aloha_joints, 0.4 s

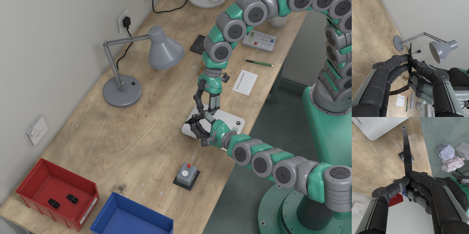R joints -16 6 6 21 10 21 -119, 604 -8 288, 17 39 -91, -62 76 20, 0, tips 0 -10 145, 12 7 147, -12 8 147. L joints -3 4 31 33 70 4 11, 634 20 286, 61 -73 -30, -10 -45 89, 2, tips 0 10 145, 12 -9 146, -12 -9 147. Camera 728 848 1502, -2 -57 -82, -100 5 -1
[-0.050, 0.068, 0.539, 0.570, 1.218, 0.067, 0.189, 0.01, 0.000, 0.010, 0.145, 0.012, -0.009, 0.146, -0.012, -0.009, 0.147, -0.277, 0.100, 0.101, 0.365, 0.180, 0.375, -2.086, 0.00, 0.000, -0.010, 0.145, 0.012, 0.007, 0.147, -0.012, 0.008, 0.147]

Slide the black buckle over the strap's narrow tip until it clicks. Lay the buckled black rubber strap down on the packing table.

[-0.048, 0.068, 0.523, 0.567, 1.222, 0.075, 0.207, 0.00, 0.000, -0.021, 0.124, 0.012, 0.016, 0.133, -0.012, 0.019, 0.132, -0.277, 0.100, 0.101, 0.365, 0.181, 0.374, -2.084, 0.00, 0.000, 0.022, 0.124, 0.012, -0.019, 0.132, -0.012, -0.019, 0.132]
